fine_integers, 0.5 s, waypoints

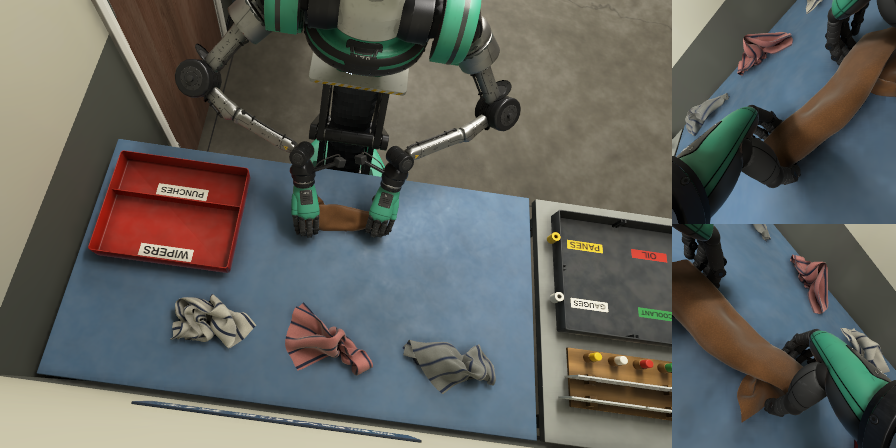R 420 -78 835, 3 0 -100, 96 26 3, 73, tips 14 1 124, 21 88 125, 4 89 125, -12 88 122, -28 90 109. L 395 106 836, 3 0 -100, -99 16 -3, 53, tips 15 -13 124, 21 -81 125, 4 -82 125, -13 -81 122, -28 -82 109. Base. Camera 909 -25 2083, -36 2 -93, -13 99 7
41956,-7786,83513,18960,24778,315,7265,1449,108,12407,2114,8828,12537,397,8918,12525,-1237,8835,12178,-2765,9005,10888,39509,10616,83565,-20221,23759,-387,5316,1519,-1340,12448,2060,-8080,12539,389,-8232,12531,-1290,-8085,12202,-2786,-8180,10885,0,0,0

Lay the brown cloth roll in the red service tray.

42084,-7824,83233,18948,24752,362,6440,1557,603,12450,2114,8702,12529,398,8613,12525,-1231,8727,12185,-2763,8806,10911,39706,10633,83340,-20041,23823,-342,6098,1461,-574,12489,2162,-8369,12586,390,-8214,12479,-1289,-8183,12203,-2690,-8299,10886,39,0,0
